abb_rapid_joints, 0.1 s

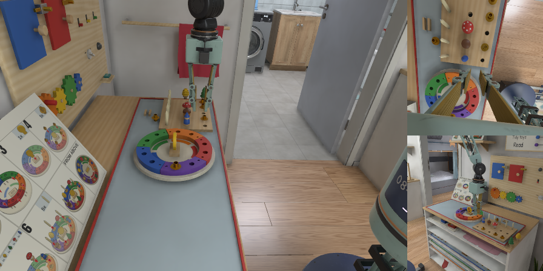R joints 39 49 107 2 25 -132, 612 -472 134, 0 2 -100, -100 0 0, 29. Torso joints 160. Base. Camera 669 435 557, -7 -85 -52, -100 5 6
MoveAbsJ [39.4,48.7,107.0,2.1,24.9,-131.5], vmax, fine, tool0;
g_MoveTo 28.6;
Set_torso [159.7];
Set_base [0.0,0.0,0.0];

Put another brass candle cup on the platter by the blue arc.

MoveAbsJ [42.8,49.8,104.1,-0.1,26.0,-132.8], vmax, fine, tool0;
Set_base [-0.3,0.0,0.0];
